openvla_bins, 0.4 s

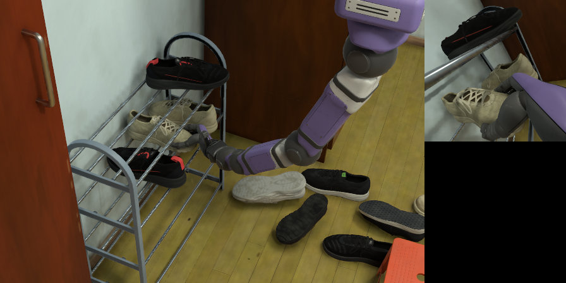R -110 -18 2090, -91 7 41, 28 -63 72, 67, tips 14 6 122, 21 88 123, 3 89 123, -13 91 120, -28 87 105. Base. Camera 1819, 2 -75 -66

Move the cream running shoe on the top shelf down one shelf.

122 133 136 124 139 116 144 128 128 128 128 128 128 128 128 128 128 128 128 128 128 128 128 128 128
